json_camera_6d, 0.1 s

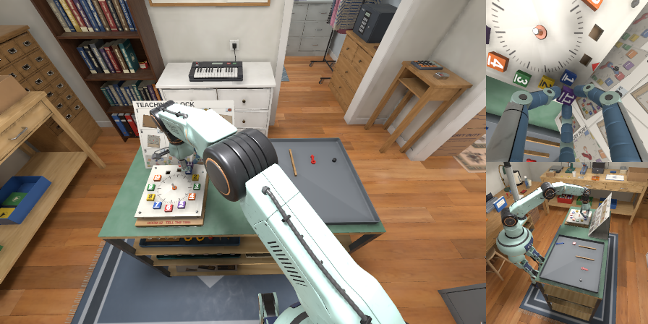R -218 7 769, 3 57 82, -2 -82 57, 25, tips 0 -19 145, 18 10 147, -19 11 146. Base. Head 0 50. Camera 703, 0 -64 -77
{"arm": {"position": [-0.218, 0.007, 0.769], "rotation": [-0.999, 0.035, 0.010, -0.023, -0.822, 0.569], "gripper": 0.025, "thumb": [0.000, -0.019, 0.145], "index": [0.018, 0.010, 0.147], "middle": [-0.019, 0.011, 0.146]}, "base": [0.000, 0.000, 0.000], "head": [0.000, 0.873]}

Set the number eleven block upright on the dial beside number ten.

{"arm": {"position": [-0.219, 0.007, 0.770], "rotation": [-0.999, 0.036, 0.012, -0.023, -0.822, 0.569], "gripper": 0.010, "thumb": [0.000, -0.014, 0.143], "index": [0.004, 0.006, 0.141], "middle": [-0.006, 0.007, 0.141]}, "base": [0.000, 0.031, 0.001], "head": [0.002, 0.873]}
